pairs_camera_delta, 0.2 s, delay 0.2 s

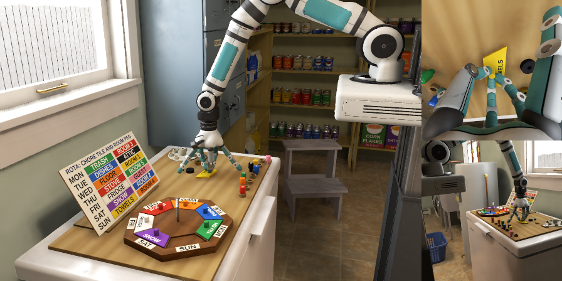R -5 100 1346, 1 95 32, -11 -32 94, 8, tips 0 -13 146, 108 -35 133, 7 10 146, -7 9 146, -105 -34 136. Base. Camera 568, -1 -95 -32

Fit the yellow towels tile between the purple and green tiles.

position x=-1 y=-63 z=-24 rotation rx=+0.0 ry=-2.8 rz=-1.0 grip=-8 thumb thumb_x=+0 thumb_y=+11 thumb_z=-6 index index_x=-9 index_y=+3 index_z=+6 middle middle_x=-5 middle_y=-7 middle_z=-5 ring ring_x=+7 ring_y=-8 ring_z=-6 little little_x=+5 little_y=+1 little_z=+4
